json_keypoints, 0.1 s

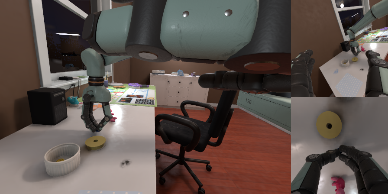R 803 -139 37, 1 2 -100, 99 -11 0, 0, tips 0 -10 176, 15 8 178, -15 8 178. L 544 228 312, 80 -59 -7, -59 -76 -28, 152, tips 0 92 177, 15 -91 178, -15 -91 178. Camera 582 371 309, 4 -97 -25, -100 -6 5
{"right": {"points": [802.5, -141.9, 156.8, 793.4, -138.1, 36.7, 813.2, -140.3, 36.8], "thumb": [0.0, -9.7, 175.6], "index": [15.2, 8.1, 177.6], "middle": [-15.2, 8.0, 177.5]}, "left": {"points": [448.1, 298.6, 320.1, 494.0, 161.9, 287.9, 594.9, 293.1, 335.7], "thumb": [0.0, 92.1, 176.5], "index": [15.2, -90.6, 178.0], "middle": [-15.2, -90.6, 178.0]}}

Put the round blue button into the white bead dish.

{"right": {"points": [799.4, -147.9, 169.2, 793.7, -131.5, 50.1, 813.5, -134.8, 50.4], "thumb": [0.0, -3.0, 172.5], "index": [15.2, 2.8, 175.3], "middle": [-15.2, 2.8, 175.3]}, "left": {"points": [447.9, 298.4, 320.2, 493.8, 161.8, 288.0, 594.7, 293.0, 335.8]}}
